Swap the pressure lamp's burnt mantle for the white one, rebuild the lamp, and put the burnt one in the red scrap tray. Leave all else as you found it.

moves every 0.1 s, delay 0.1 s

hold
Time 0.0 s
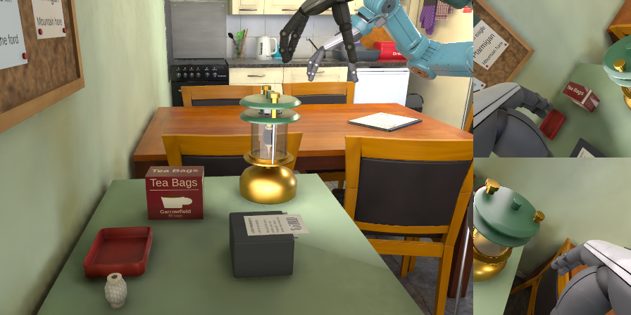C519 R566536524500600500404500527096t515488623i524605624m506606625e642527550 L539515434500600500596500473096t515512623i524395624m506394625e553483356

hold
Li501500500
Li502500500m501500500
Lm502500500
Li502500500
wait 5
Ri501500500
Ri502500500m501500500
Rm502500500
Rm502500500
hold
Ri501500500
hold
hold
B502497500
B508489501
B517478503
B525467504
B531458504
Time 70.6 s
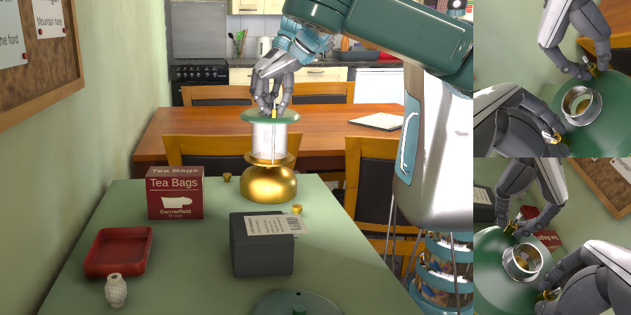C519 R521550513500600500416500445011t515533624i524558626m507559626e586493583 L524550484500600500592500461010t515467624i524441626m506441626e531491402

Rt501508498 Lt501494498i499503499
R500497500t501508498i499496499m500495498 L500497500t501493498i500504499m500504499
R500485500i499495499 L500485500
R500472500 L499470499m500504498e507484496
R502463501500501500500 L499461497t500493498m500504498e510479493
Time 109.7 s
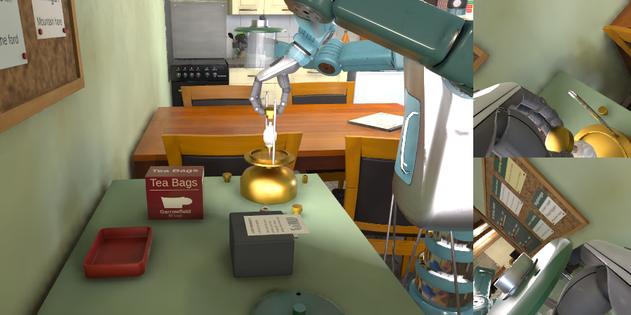C519 R517514557549500413413500451090t514493624i523599627m506597627e577528579 L522553498500600500600500495029t516478624i525434625m507433626e535487427

L501506500
L500506500
L500505500
L500503500
L501502500
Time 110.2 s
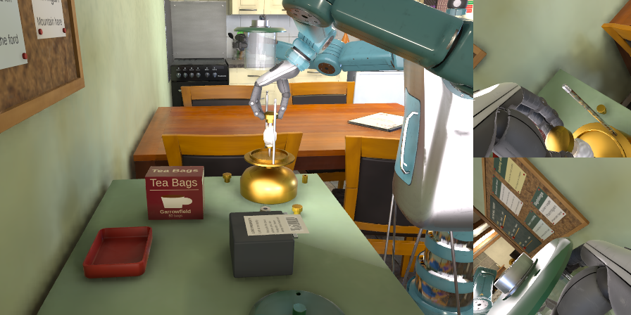C519 R517514557549500413413500451090t514493624i523599627m506597627e577528579 L522556498500600500600500495029t516478624i525434625m507433626e534489427

hold
hold
L501503500
L501507500
L501508500
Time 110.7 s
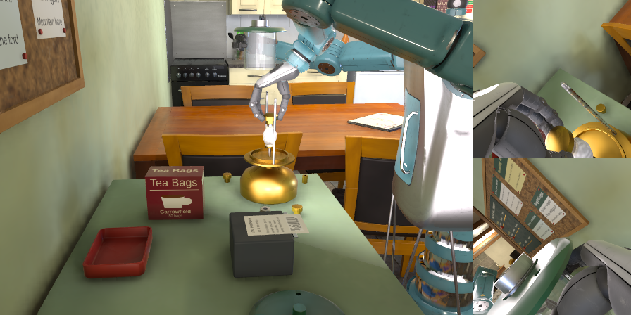C519 R517514557549500413413500451090t514493624i523599627m506597627e577528579 L522557498500600499600500495029t516478624i525434625m507433626e534489427

L501507501
L501509501
L501510500500500499500
Rt503529503 L501510500
hold
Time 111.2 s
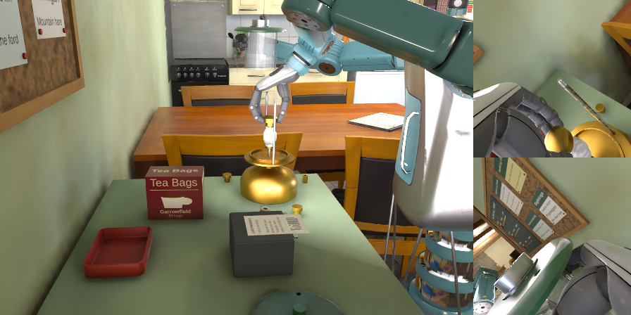C519 R517514556549500413413500451090t514493624i523599627m506597627e577528579 L522559498499600500600501495029t515478624i524434625m507433625e534490427

L502505500
L502501500
L501499501e502496501
L501498501
hold
hold
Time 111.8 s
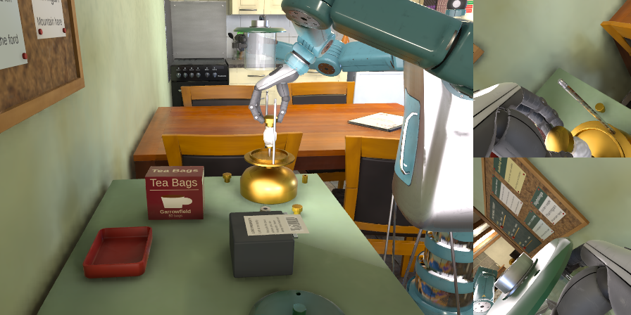C519 R517514557549500413413500451090t514493624i523599627m506597627e577528580 L522558498500600500600500495029t515478624i525434625m507433626e534489427

hold
Lt501485496i499508498m499508497
R501500498 Lt499500500i500501500m500501500
R501500490 Lt500501500i500499500m500499500
R501499481 L501499500500501500500t500501500i500498500m501498500
R502499470 Lt500501500i500498500m500498500
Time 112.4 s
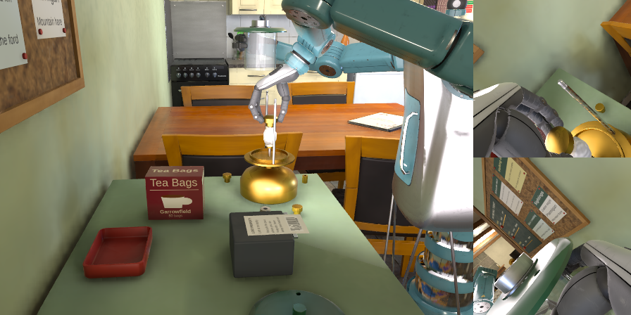C519 R517514554549500413413500451090t514493624i523599627m506597627e578529580 L522558498500600500600500495033t515480625i525432626m506431626e534489428

R504499461 L501497500500500500500t500503500i500498500m500498500
R505500456e512517506 L501485500t500507499i499490499m500491499
R504499454 L500471498500501500500t500508500i499489500m500487499
R504499453500499500500 L498460487500507500500t500505500i499491500m500490499
R504499452 L497456474500514500500m500496500
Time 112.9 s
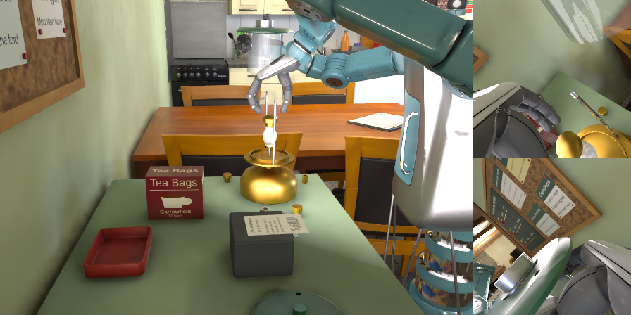C519 R519514532549501413413500451090t514493624i523599627m506597627e584539583 L522550497500600500600500492051t515486624i524422626m507420625e535486426

R503500451 L502462462500519500500m500501500e503484441
R504500452 L511472454500522500500t500499500
R504500456 L521484451500523500500
R503502459499499500500e494506492 L527494450500523500500
R502509467 L530500450500522499500
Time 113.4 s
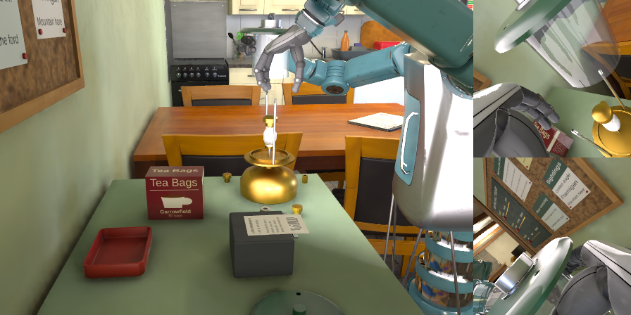C519 R521514508550501413413500450090t514493624i523599627m506597627e583544579 L528535476499600500590501457052t515487624i524420626m507419625e537481396

R502516476 L530501452500521499500
R501527487 L525501462499517499500
R501536494 L518501473499512499500
R500543499 L509501486499507499500
R500545500
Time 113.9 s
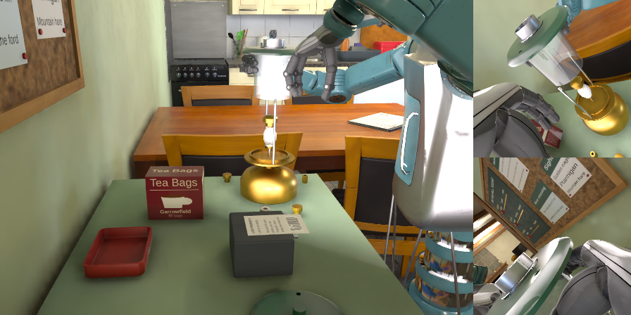C519 R522528499550500414414500450090t514493624i523599627m506597627e583551576 L540535456499600501573501432052t515487624i524420626m507419625e546490367

R500542500e508516495
R500537501t504530503i500488502m499483499e506512496 L500500500
R500528501
R500519500
R500509499
